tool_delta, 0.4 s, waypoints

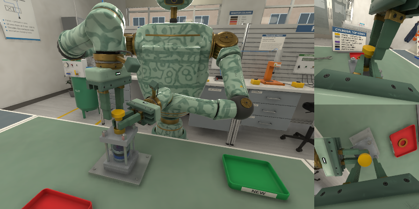R -116 165 360, -1 100 0, -45 -1 -89, 38. L -102 200 356, -63 9 -77, -77 -1 63, 15. Base. Camera 351, 1 37 93, 100 -2 0

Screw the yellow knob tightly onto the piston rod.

R526496500500500500499 L500501500500501500485 B500500500
